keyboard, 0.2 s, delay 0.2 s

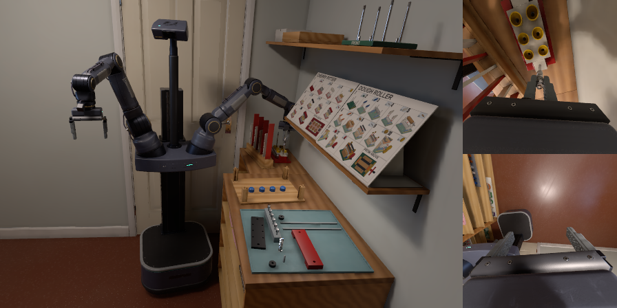R -580 422 1174, 0 100 0, -96 0 -29, 110. L 406 603 1844, 0 100 0, 96 0 -27, 14. Base. Camera 772, 2 37 93, 100 -7 0

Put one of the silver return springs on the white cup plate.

L> f14 x5
